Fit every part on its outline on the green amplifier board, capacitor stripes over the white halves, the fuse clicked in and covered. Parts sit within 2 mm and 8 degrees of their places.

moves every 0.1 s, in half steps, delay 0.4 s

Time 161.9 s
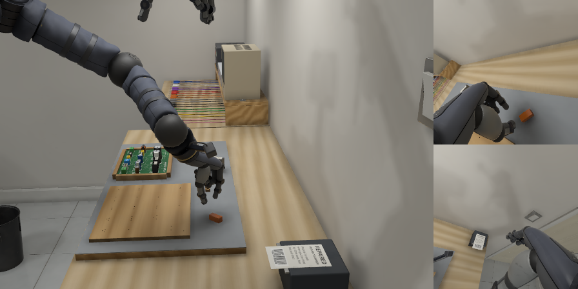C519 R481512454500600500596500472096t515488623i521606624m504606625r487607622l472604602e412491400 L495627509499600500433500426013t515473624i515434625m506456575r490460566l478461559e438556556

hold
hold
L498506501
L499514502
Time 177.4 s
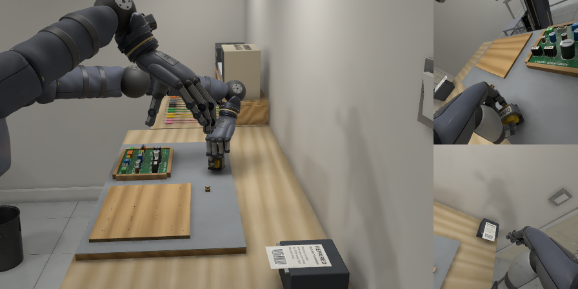C519 R481560455500600500596500472096t515488623i521606624m504606625r487607622l472604602e412538400 L497629586500600500545500589018t515477624i515432625m507457569r490460561l479461555e437568590

L444478539498432499500
L444492539500430500500
L444498539500430500500m500499498r500499499l500499499
L444498539498432499500
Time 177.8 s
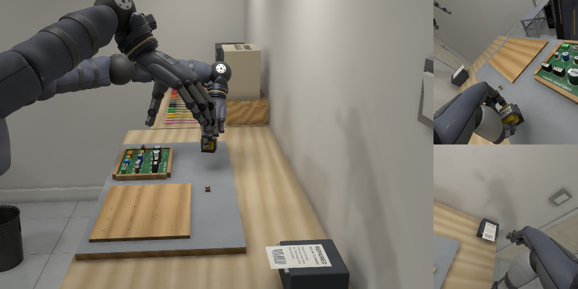C519 R481560455500600500596500472096t515488623i521606624m504606625r487607622l472604602e412538400 L489615592500600501512499599018t515477624i515432625m507457566r490459558l479460553e418561609

L444498539498432499500
L444498539500430500500
L444498539500430500500e392482513
L445498537500432500500e398482504
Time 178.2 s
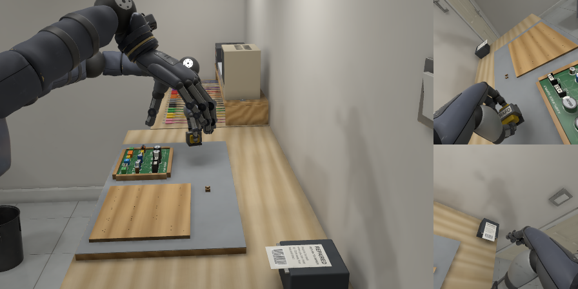C519 R481560455500600500596500472096t515488623i521606624m504606625r487607622l472604602e412538400 L477614600500600501461499592018t515477624i515432625m507456563r490458556l478459552e393558621

L447498538498432499500e409474497
L447498538498432499500e417466491
L454500534500442500500
L460504528500452500500
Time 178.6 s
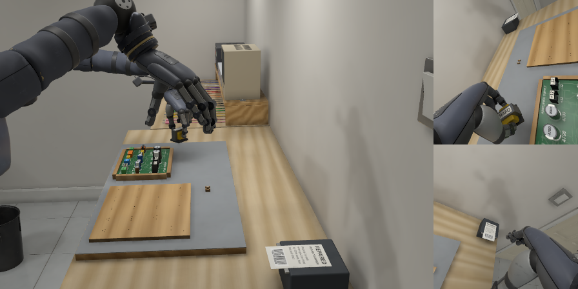C519 R481560455500600500596500472096t515488623i521606624m504606625r487607622l472604602e412538400 L465614609500600501420500560018t515477624i515432625m507456563r490458556l478459551e370554624

L468508522499458502500e477434485
L477512514499470502500e513402479
L485516508500482500500e544390474
L489518507500486500500e552410474
